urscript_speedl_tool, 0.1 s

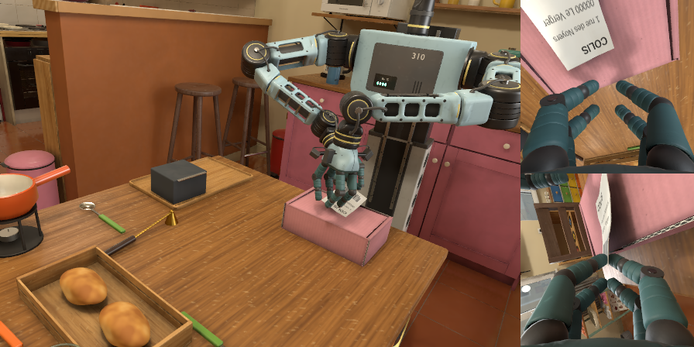R 300 410 937, 33 52 -79, -21 85 48, 0, tips 19 -6 131, 19 8 131, -19 7 131, -19 -7 131. L 206 390 795, -9 99 -5, 48 0 -88, 20, tips 19 18 131, 19 -18 131, -19 -18 131, -19 19 131. Base. Camera 521, 4 39 92, 100 -10 0

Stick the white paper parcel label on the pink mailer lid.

speedl(in_tool([0.084, -0.065, 0.021, 0.57, -0.24, -0.15]), a=5) # right
rq_move(255) # right
set_thumb([0.000, 0.089, -0.081]) # right
set_index([0.000, -0.125, -0.151]) # right
set_middle([0.000, -0.125, -0.139]) # right
set_ring([0.000, 0.134, -0.149]) # right
speedl(in_tool([0.000, 0.000, 0.000, 0.00, 0.00, 0.00]), a=5) # left
rq_move(209) # left
set_thumb([0.000, 0.000, 0.000]) # left
set_index([0.000, 0.000, 0.000]) # left
set_middle([0.000, 0.000, 0.000]) # left
set_ring([0.000, 0.000, 0.000]) # left
set_base([0.000, 0.000, 0.00])
